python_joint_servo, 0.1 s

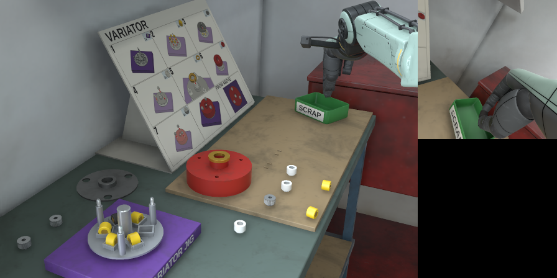R joints 55 35 56 -14 -41 24, 521 -650 887, 15 -21 -97, 32 -91 25, 1, tips 19 42 148, 21 70 150, 8 54 76, -13 52 68. Torso joints 706. Camera 238 451 1278, 44 -79 -43, -88 -48 0
arm.servo_j([0.955, 0.611, 0.973, -0.252, -0.707, 0.412])
arm.gripper.move(0.001)
arm.move_thumb(0.019, 0.042, 0.148)
arm.move_index(0.021, 0.070, 0.150)
arm.move_middle(0.008, 0.054, 0.076)
arm.move_ring(-0.013, 0.052, 0.068)
torso.move(0.706)

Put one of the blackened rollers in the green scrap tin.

arm.servo_j([0.965, 0.640, 0.898, -0.270, -0.649, 0.429])
arm.gripper.move(0.000)
arm.move_thumb(0.021, 0.049, 0.146)
arm.move_index(0.022, 0.064, 0.148)
